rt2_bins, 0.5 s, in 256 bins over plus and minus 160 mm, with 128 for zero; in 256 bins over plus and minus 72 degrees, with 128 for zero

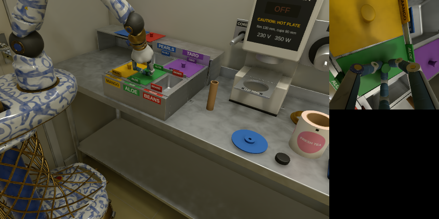R 389 -309 995, 42 9 -90, 65 -72 23, 14, tips 0 -12 145, 16 9 145, -12 8 145. Base. Camera -358 -887 1425, 70 44 -56, 56 -83 5

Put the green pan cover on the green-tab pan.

0 128 128 128 128 128 128 218 128 108 139 154 143 145 101 143 147 128 128 128
